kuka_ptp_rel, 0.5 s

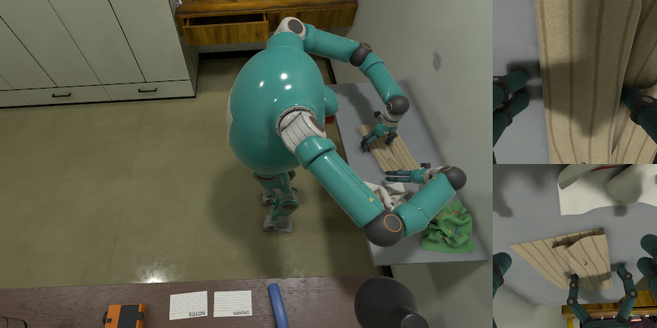R joints 56 73 -53 99 -71 66 29, 447 -234 903, -1 53 -85, -100 0 1, 119, tips 0 -69 145, 12 68 147, -12 67 147. L joints 77 20 -68 90 -111 91 93, 401 -50 849, 2 -2 -100, 98 19 1, 87, tips 0 53 146, 12 -51 147, -12 -51 146. Torso joints 482. Base. Camera -124 -741 1840, -3 53 -85, 100 -2 -5

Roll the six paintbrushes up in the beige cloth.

R: GRIP(118.8)
L: PTP_REL {A1 -0.03, A2 -0.59, A3 0.16, A4 -0.62, A5 -0.27, A6 0.14, A7 2.31}
L: GRIP(87.0)
